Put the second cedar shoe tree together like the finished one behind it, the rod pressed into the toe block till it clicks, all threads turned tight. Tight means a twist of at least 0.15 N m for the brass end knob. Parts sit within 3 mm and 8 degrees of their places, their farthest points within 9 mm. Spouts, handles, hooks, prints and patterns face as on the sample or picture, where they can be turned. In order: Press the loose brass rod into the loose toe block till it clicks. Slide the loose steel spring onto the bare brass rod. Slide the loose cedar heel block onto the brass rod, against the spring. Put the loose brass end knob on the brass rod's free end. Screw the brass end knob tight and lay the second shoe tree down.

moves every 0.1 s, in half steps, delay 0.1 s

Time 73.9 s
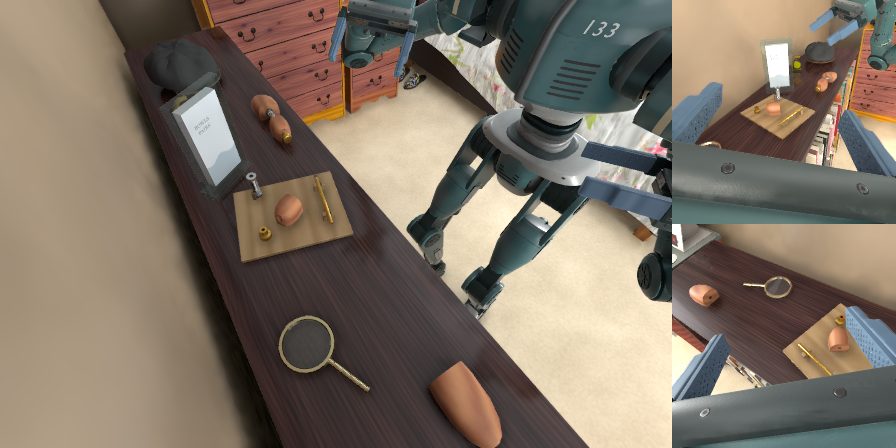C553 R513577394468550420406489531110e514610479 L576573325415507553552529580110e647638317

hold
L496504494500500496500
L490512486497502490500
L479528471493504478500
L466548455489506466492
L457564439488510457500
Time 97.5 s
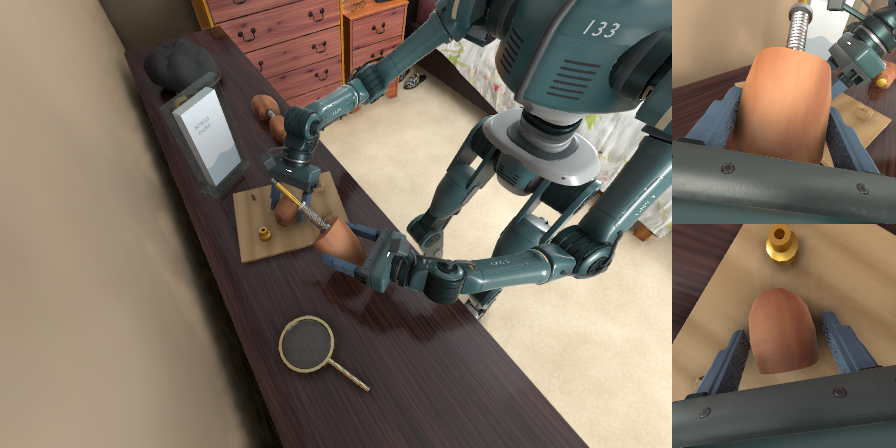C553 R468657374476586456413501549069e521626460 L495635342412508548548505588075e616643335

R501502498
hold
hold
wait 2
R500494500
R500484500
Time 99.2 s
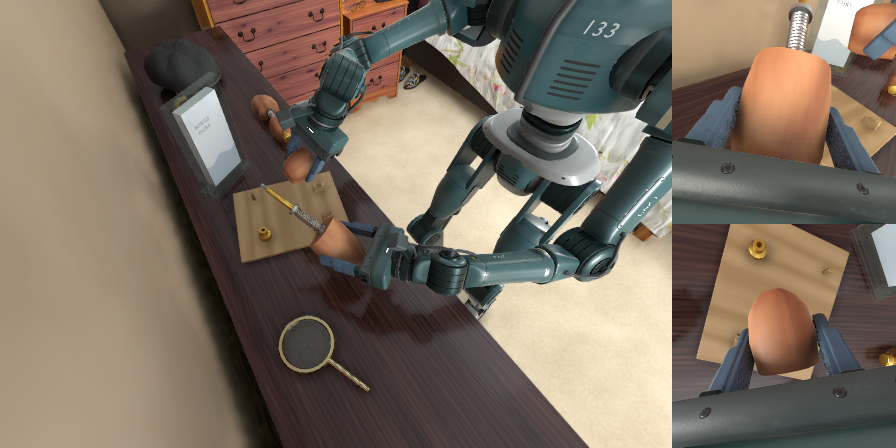C553 R480614376449585511444457571053e506590442 L494631339409515538539500592075e616642333

R475420459497540542500e507376436 L498492489502486490500e500500500
R451438443479538544500e520412441 L497492490502486490500
R429462433464534540500e523442449 L496492492501488492500
R417484426453528536500e524464453 L497492490503490493500
R409502423446524531500e524496453 L499494491502490494500
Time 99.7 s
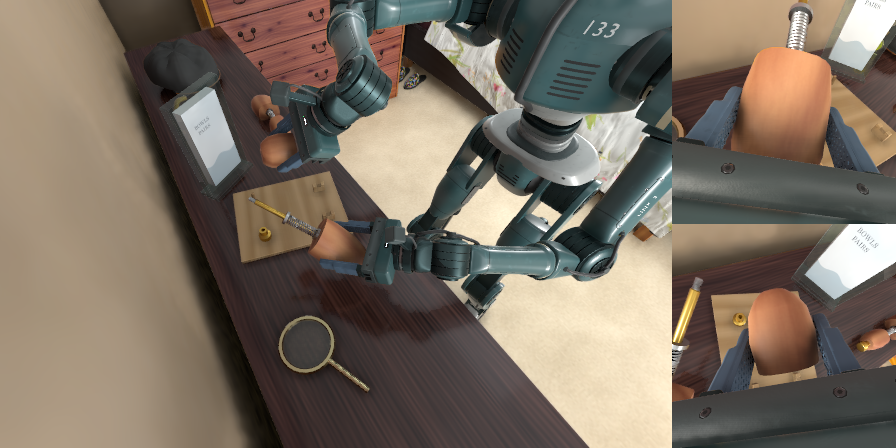C553 R468600363428567520486458590053e511567426 L493630336407522528528496596075e615642334

R403514421441520527500 L498496493502490494500
R413522429443518521500 L498496495501492496500
R429528437449514517500 L500494496501494496500
R455526453463508512500 L501496498501496498500
R483524470476504506500 L500496500500498500500
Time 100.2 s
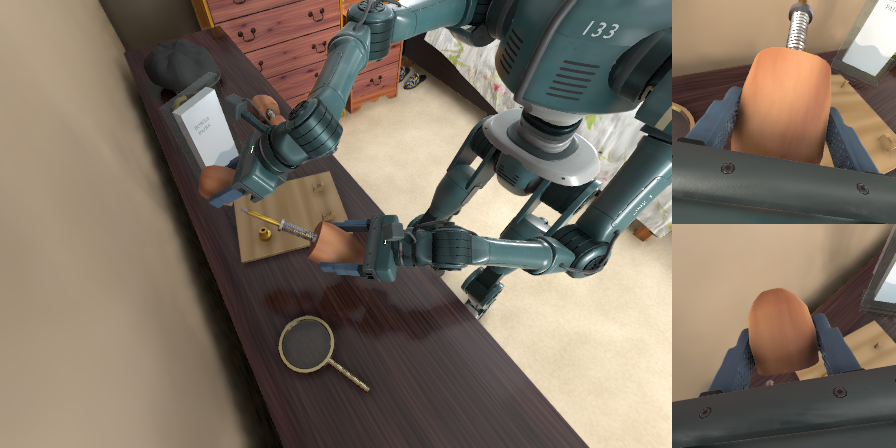C553 R446604345418556504509506599053e519574412 L493629334406527521520493598075e614642335

R502518484488502504500 L500498500500498500500
R507512492
R508508496
hold
hold
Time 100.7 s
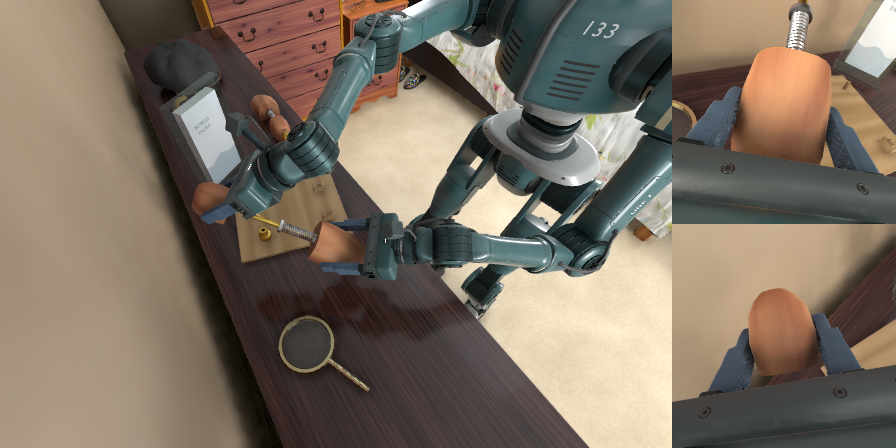C553 R446607342416554501510514599053e520576411 L492628334406527520519493598075e614642336

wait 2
R503502499
R507504498
R514506497
R518508496501500498500
R521510495
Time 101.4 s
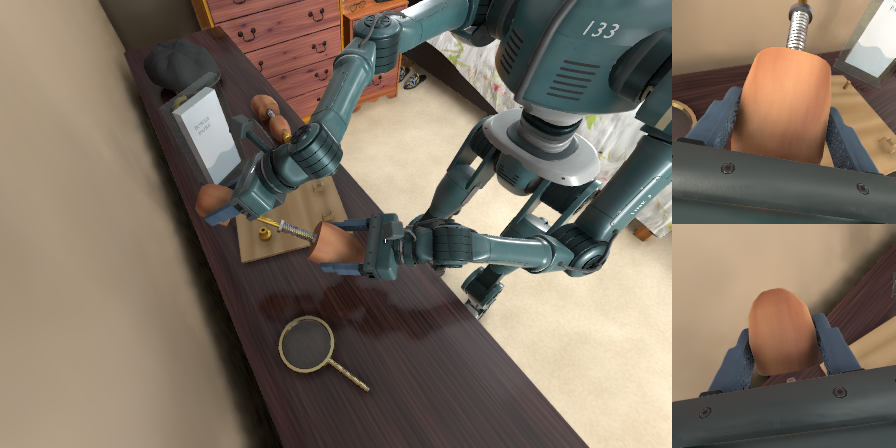C553 R448608341416555501510513599053e519576411 L492629334406527520519493598075e614642336

R526512495
R529516496e495492507
R536518494
R543520495
R548524492
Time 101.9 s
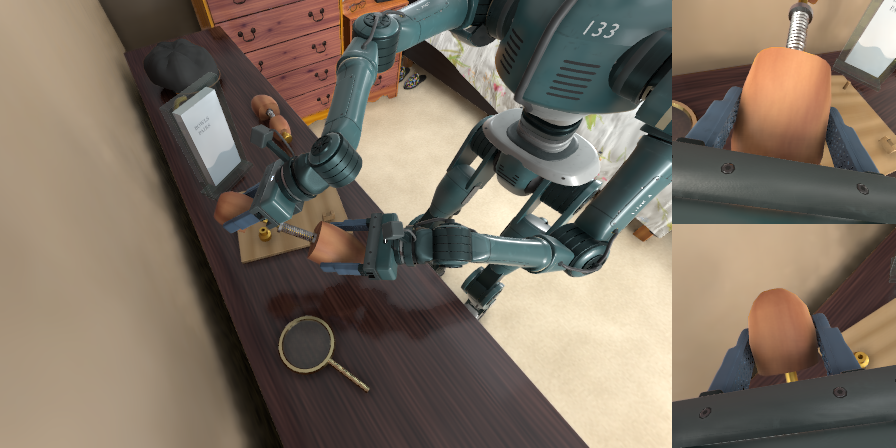C553 R458613339417555501510513599053e519576412 L492628334406527520519493598075e614642336

R541520494
R532514495
R520508497
R511504500
R504502500
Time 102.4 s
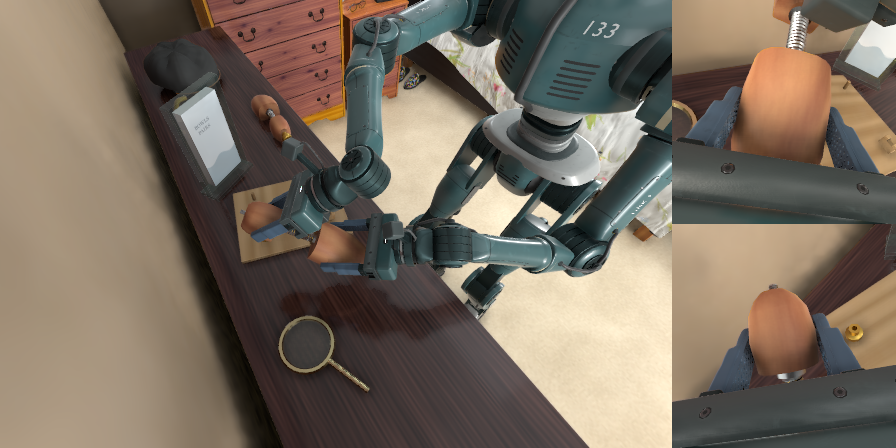C553 R465617338417555501510513599053e519578412 L492628334406527520519493598075e614642336

hold
hold
R500500500498500499514
hold
R500500500500500500500
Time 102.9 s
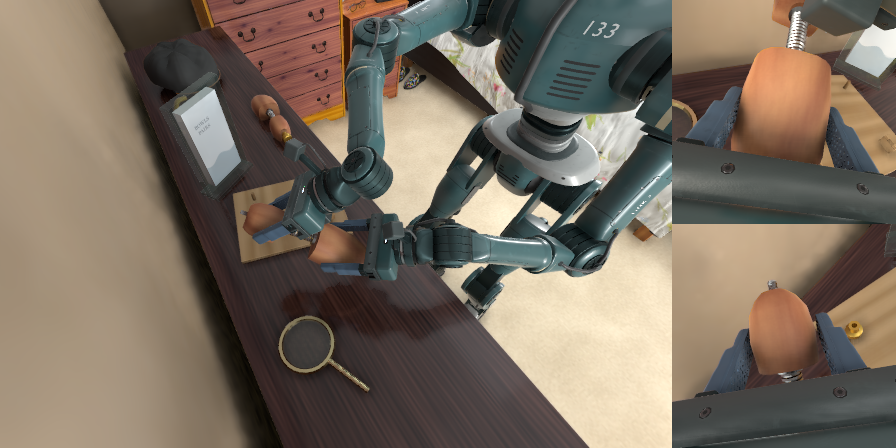C553 R465617338417556501510514599067e519578412 L492629334406527520519493598075e614642336

R500500500
R500498500500500500519
R504492501
R512482502
R523468502
